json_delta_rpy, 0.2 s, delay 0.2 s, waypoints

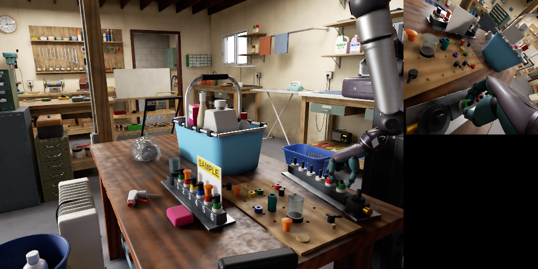R 392 119 72, -4 -3 -100, 49 -87 1, 17, tips 15 30 124, 24 62 125, 7 61 125, -10 43 56, -22 42 51. Base. Camera 1165 652 435, -44 -87 -22, -89 45 -3

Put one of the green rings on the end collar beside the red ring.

{"arm": {"position": {"x": 0.1, "y": 0.1, "z": -2.3}, "rotation": {"roll": 0.4, "pitch": -0.1, "yaw": 0.0}, "grip": 0.03, "thumb": {"thumb_x": -0.2, "thumb_y": 6.0, "thumb_z": -1.0}, "index": {"index_x": 0.0, "index_y": -2.0, "index_z": 0.0}, "middle": {"middle_x": 0.0, "middle_y": -3.0, "middle_z": -1.0}, "ring": {"ring_x": -0.3, "ring_y": -0.6, "ring_z": 0.1}, "little": {"little_x": 0.7, "little_y": -0.8, "little_z": 0.7}}, "base": {"forward": -0.1, "left": 0.0, "turn_left": 0.0}}
